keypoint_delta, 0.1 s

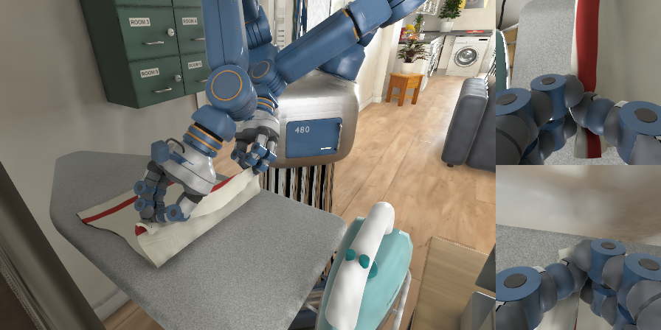R -150 255 343, -57 73 -39, -76 -29 58, 0, tips 0 -6 111, 16 6 113, -17 11 116. L -6 257 505, -23 64 -73, -76 35 55, 0, tips 0 8 111, 15 -6 113, -16 -11 115. Camera 1254, -2 46 89, 100 4 0

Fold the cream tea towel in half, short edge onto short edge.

R470477522500497497500498498t500505497i500498499m501493496 L474475517497499501497500501t500496497i500501500m500507496
